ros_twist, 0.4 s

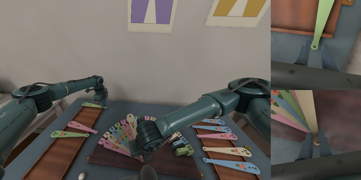R 301 5 77, 17 8 -98, 42 -91 0, 14. L 599 312 50, 0 0 -100, 99 -10 0, 25. Base. Camera 117 10 531, 82 10 -56, 11 -99 0

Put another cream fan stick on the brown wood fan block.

right_twist: {linear: {x: -0.001, y: 0.000, z: -0.016}, angular: {x: 0.00, y: 0.00, z: 0.00}}
right_gripper: {position: 0.000}
left_twist: {linear: {x: 0.000, y: 0.000, z: 0.000}, angular: {x: 0.00, y: 0.00, z: 0.00}}
left_gripper: {position: 0.025}
cmd_vel: {linear: {x: 0.000, y: 0.000}, angular: {z: 0.000}}
